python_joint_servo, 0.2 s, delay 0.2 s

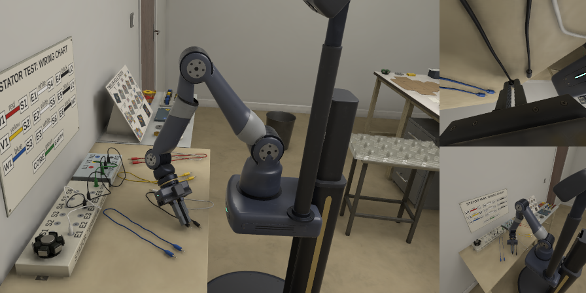R joints -7 48 108 42 60 22, 315 160 30, -46 53 -71, -75 -66 -1, 10. Torso joints 508. Base. Camera 274 1225 794, -4 -91 -42, -100 2 7
arm.servo_j([-0.116, 0.836, 1.887, 0.725, 1.055, 0.386])
arm.gripper.move(0.010)
torso.move(0.508)
base.move(0.000, 0.000, 0.000)

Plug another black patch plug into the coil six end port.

arm.servo_j([-0.195, 0.588, 1.839, 0.440, 0.981, 0.594])
arm.gripper.move(0.000)
